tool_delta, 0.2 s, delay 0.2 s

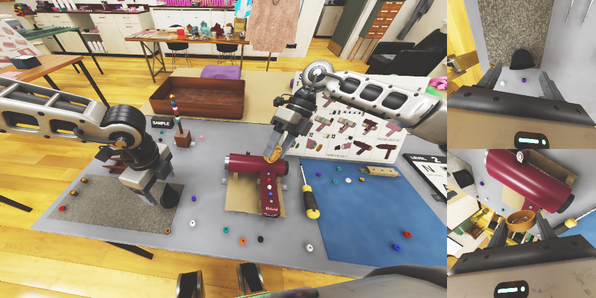R 147 320 281, -35 85 -40, 78 50 38, 56. L -170 372 203, 0 100 0, 29 0 96, 78. Base. Head -8 47. Camera 456, 0 73 68, 100 0 0

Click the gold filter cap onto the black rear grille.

R463577469469503449487 L500500499500500500500 B500500500
